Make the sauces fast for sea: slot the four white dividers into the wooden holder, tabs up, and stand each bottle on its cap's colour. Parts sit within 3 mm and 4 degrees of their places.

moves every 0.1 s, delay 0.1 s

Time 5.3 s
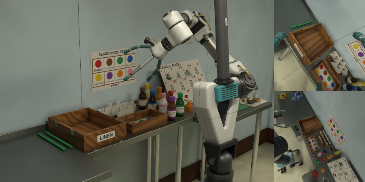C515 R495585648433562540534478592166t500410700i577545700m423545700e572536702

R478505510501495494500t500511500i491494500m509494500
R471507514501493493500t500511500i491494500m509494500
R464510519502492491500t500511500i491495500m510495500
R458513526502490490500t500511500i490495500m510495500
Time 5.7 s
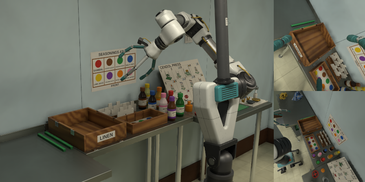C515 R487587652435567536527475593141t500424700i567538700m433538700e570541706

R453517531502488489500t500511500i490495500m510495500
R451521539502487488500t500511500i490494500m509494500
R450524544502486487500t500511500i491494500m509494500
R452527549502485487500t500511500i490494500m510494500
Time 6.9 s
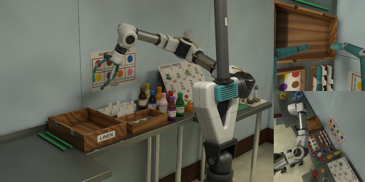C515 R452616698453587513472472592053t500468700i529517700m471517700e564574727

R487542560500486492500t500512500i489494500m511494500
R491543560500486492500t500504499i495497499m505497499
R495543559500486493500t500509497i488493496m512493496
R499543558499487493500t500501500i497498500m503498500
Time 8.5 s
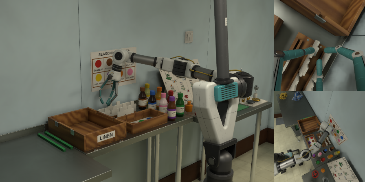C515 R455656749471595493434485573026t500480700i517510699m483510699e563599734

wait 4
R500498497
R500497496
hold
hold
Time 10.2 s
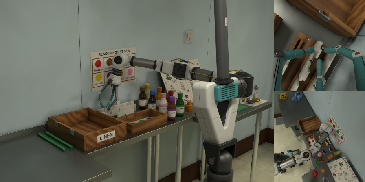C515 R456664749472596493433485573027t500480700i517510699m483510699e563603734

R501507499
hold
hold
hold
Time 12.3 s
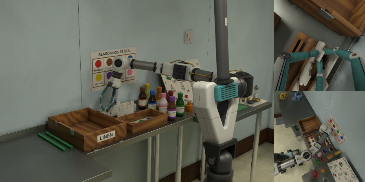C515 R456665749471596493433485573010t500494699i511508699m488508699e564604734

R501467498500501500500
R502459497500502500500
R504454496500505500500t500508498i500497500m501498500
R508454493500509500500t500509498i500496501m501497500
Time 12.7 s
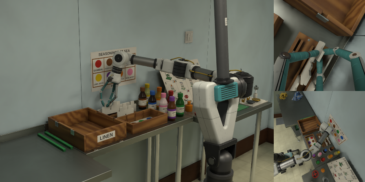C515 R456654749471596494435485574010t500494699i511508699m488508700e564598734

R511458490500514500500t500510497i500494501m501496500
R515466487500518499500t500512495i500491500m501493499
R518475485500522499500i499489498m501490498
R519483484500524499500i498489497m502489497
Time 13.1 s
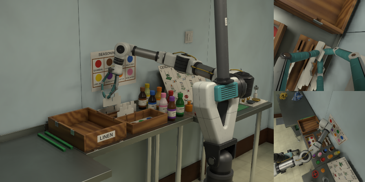C515 R459643746471596498446485583010t500495699i512509701m489509700e568591736

R520490483500525500500
R520494483499525500500
R520497483499525499500
R520498483499526499500
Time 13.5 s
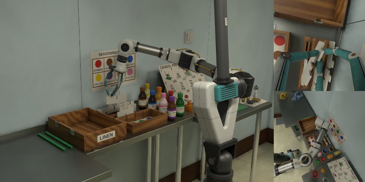C515 R465640742471596506470485594009t500494699i512507700m489508700e574588740

R520499482499526499500
R520499483500526499500
R520499483500526499500
R519500483500526499500
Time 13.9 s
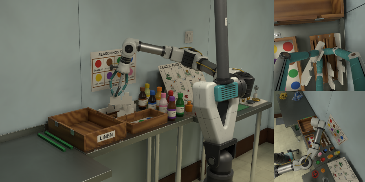C515 R472640737475596513497486599009t500494699i512507700m489508700e577586741

R519500483499526499500
R519501483499526499500
R519501483500526499500
R519502483500526499500
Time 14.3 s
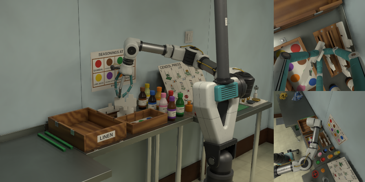C515 R478640733480596518525487596009t500494699i512507700m489508700e578584741

R519502483500525500500
R519503484500525500500
R519504485500525500500
R517506486500524499500
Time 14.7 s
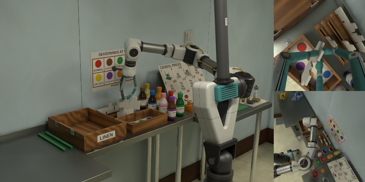C515 R484642728486596523551487585009t500494699i512507700m489508700e578582741

R515508486500522499500
R513509488500518499500
R511511490500515499500
R507512493500510500500
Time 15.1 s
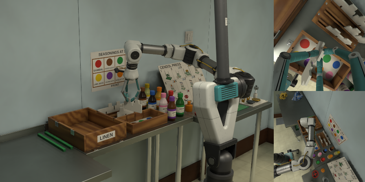C515 R490645724493596526570487570009t500494699i512507700m489507700e577582740

R504513495
R501510497
R501505498500501500500
hold
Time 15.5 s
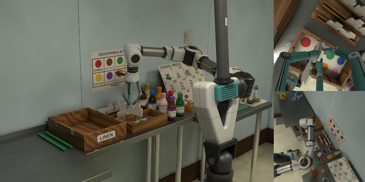C515 R491648723494596526574487566009t500494699i512507700m489507700e577584741

hold
hold
R499501499499501501500
R499503500499502501500
R499507500499503502500
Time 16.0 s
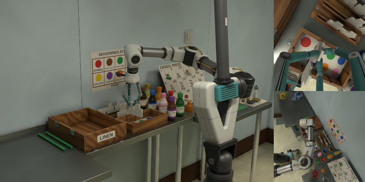C515 R491649723493596526574487566009t500494699i512507700m489507700e577584741

R499510500
R499511500500502501500
R500511499
R500510499
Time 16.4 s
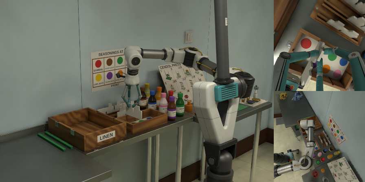C515 R491652724493596525576489564009t500494699i512507700m489507700e577586741

R500510498
R500512498
R500514498
R500516499
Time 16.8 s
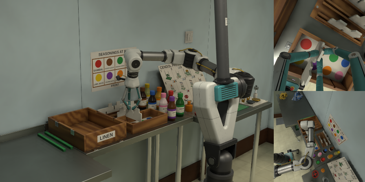C515 R491656724493596525576489564009t500494699i512507700m489508700e577588742

R500518499
R500519499
R500519498
R500515499
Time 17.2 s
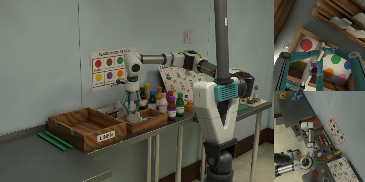C515 R491662724493596525576489564009t500494699i512507700m489508700e577592742

R500511499
R500507499
hold
R500501498
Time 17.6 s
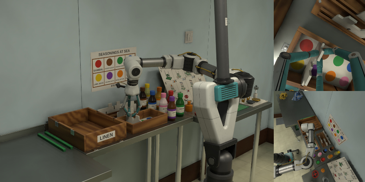C515 R491666724493596525576489564009t500494699i511507700m489508700e577593742

hold
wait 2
Rt500496499i505503500m495503500
Ri506503500m494503500
Rt500496499
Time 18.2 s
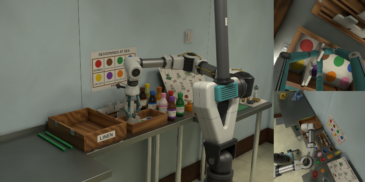C515 R491666724493596525576489564013t500492699i513508700m487509699e577593742

Rt500495499i504502500m496502500
Rt500493501i501500500m499500500
Rt500491502
Ri499499500
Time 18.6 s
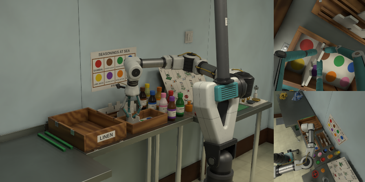C515 R491666724493596525576489564025t500484698i518510700m482511699e577593742

hold
hold
hold
hold
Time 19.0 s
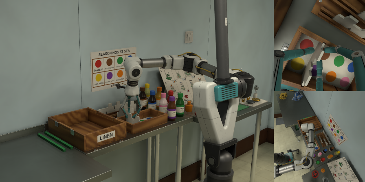C515 R491666724493596525576489564027t500480700i517510700m483510699e577593742

R500493499
R500487499
R500480500501499500500
R500477502501497500500
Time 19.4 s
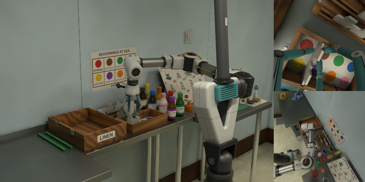C515 R491664724493596525576489564027t500480700i517510700m483510699e577592742

R499478506501493500500
R498482511500489500500
R498486515500484500500
R497489519500481500500
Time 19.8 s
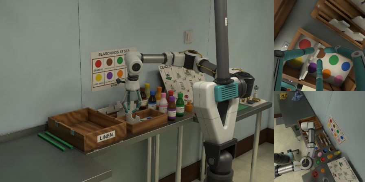C515 R490658726491596525571489570027t500480700i517510700m483510699e579589743

R496490522501478500500
R496491525501476501500
R496493526501474501500
R496494528501473501500
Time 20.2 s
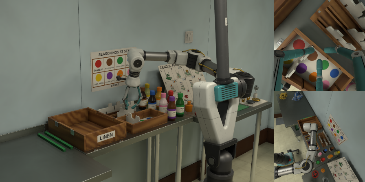C515 R489655733485596523552488584027t500480700i517510700m483510699e585590746

R496495528501473500500
R495496528501473500500
R495496527501474500500
R495497527501474500500
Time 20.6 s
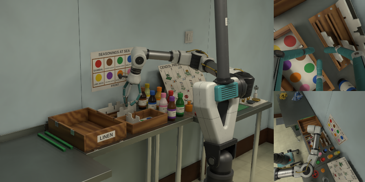C515 R487654742478596518526488596027t500480700i517510700m483510699e590592749

R495497527501473501500
R496497528501473501500
R496498528502473501500
R495498528502473501500
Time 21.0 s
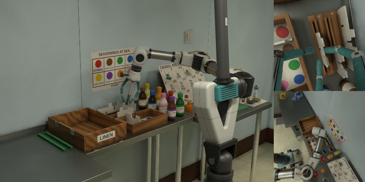C515 R486653751474596512497487599027t500480700i517510700m483510699e593594750

R495498528502473500500
R495499528501473500500
R494499528501474500500
R494500528501474500500
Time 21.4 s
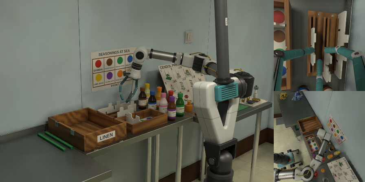C515 R484653760471596505469486594027t500480700i517510700m483510699e593597750

R495500526501475501500
R495502523501477501500
R496502519501480501500
R496503516501484500500
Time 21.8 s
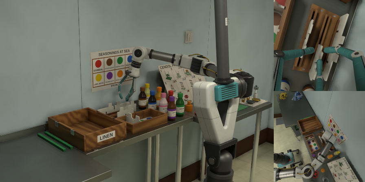C515 R482654769470595496443485581027t500480700i517510700m483510699e589599749

R497504512501488500500
R498505508501492500500
R499504504501495500500
hold
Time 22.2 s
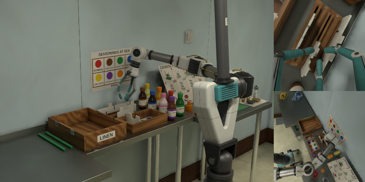C515 R482655772471595494435485574027t500480700i517510700m483510699e587600748

hold
hold
hold
R500502498
R500507498
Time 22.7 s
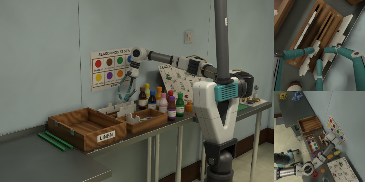C515 R482656773471595494433485573027t500480700i517510700m483510699e586600748

R500513498
R500518499
R500519499
R500519499
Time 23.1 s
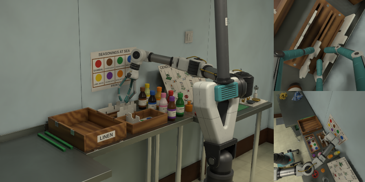C515 R481660772471596494433485573027t500480700i517510700m483510699e587603748

R501515499
R501512498
R500507498
R500503498
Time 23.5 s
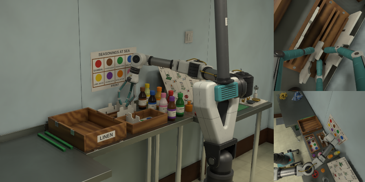C515 R482666773471596494433485573027t500480700i517510700m483510699e587605748

hold
hold
hold
Rt500507500i494497500m506496500
hold
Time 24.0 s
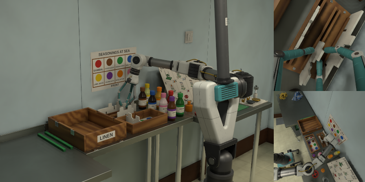C515 R482666773471596494433485573020t500483700i514508700m485509700e587605748

Rt500507500
Rt500508499
Rt500508498
Rt500509498
